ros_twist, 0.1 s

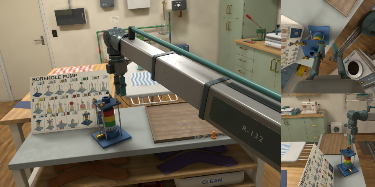R 775 384 237, 0 0 -100, -85 -52 0, 25. Camera -205 356 581, 94 -5 -35, -9 -99 -8

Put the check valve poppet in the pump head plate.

twist: {linear: {x: -0.025, y: -0.229, z: -0.076}, angular: {x: 0.01, y: 0.01, z: 0.93}}
gripper: {position: 0.025}
